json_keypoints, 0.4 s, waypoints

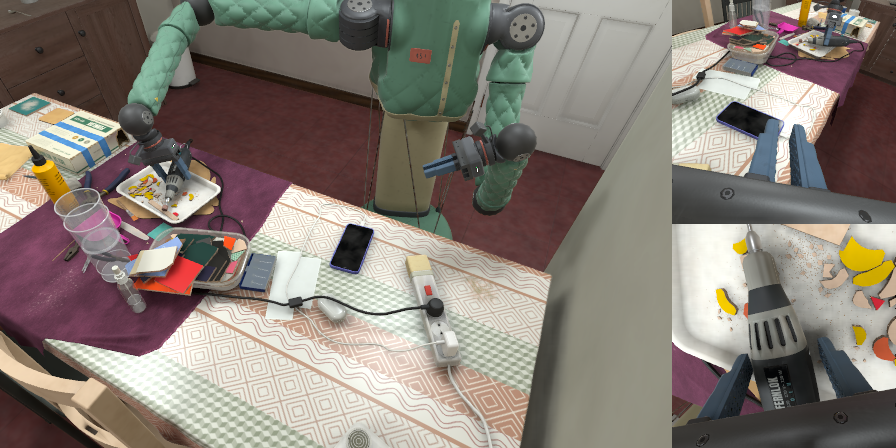R 503 -775 37, 0 29 -96, 1 -96 -29, 66. L 612 -32 215, 10 -91 -40, -99 -8 -7, 13. Camera 1434 -178 847, -69 -7 -72, -11 99 0
{"right": {"points": [503.1, -809.1, 152.2, 502.5, -733.6, 49.5, 503.8, -815.6, 24.9]}, "left": {"points": [599.5, 77.2, 263.0, 595.2, -33.2, 213.4, 628.0, -30.6, 215.8]}}

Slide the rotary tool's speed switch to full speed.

{"right": {"points": [503.2, -809.6, 152.2, 502.8, -752.2, 44.2, 503.5, -797.6, 30.5]}, "left": {"points": [599.6, 77.3, 263.0, 595.2, -33.1, 213.4, 628.0, -30.5, 215.8]}}
